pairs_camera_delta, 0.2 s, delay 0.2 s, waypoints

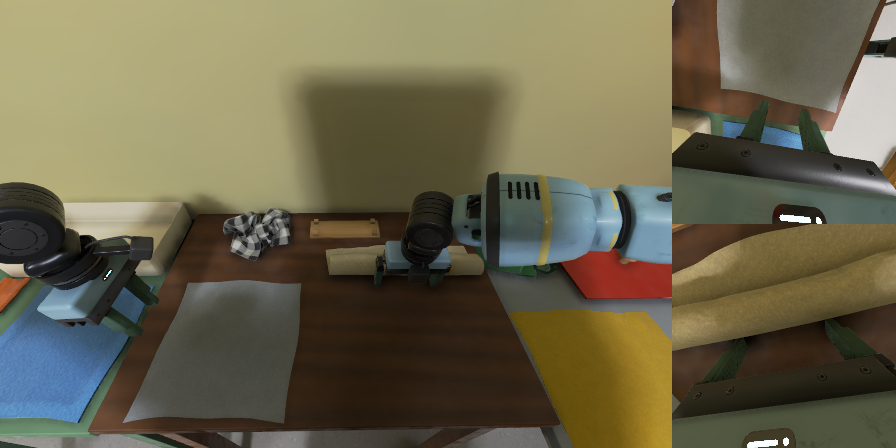R 150 122 592, 1 61 79, 100 0 -1, 109. L -315 145 442, 14 71 69, -1 70 -71, 42. Base. Head 0 45. Camera 1337, 0 -71 -70

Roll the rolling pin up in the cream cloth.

R: position x=+0 y=-37 z=+6 rotation rx=-1.1 ry=-0.2 rz=+0.0 | L: position x=+0 y=+0 z=+0 rotation rx=-0.1 ry=+0.2 rz=-0.2 | base forward=+0 left=+0 turn_left=-0.1 | head pan=+0.3 tilt=-0.4
